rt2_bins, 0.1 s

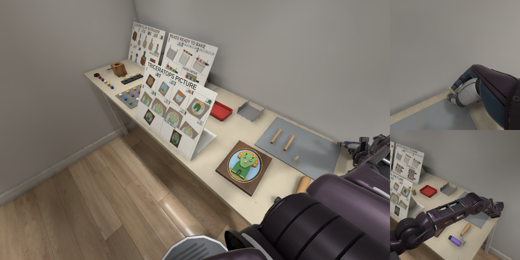R 178 -798 37, 78 -26 -57, -32 -95 0, 2, tips 13 28 104, 13 48 105, 6 37 59, -9 35 52, -18 33 48. Base. Camera 120 -40 553, 60 -30 -74, -45 -89 0

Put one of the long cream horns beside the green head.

0 132 138 132 128 128 137 255 128 128 128 128 128 128 128 128 128 128 128 128 128 128 128 128 128 128
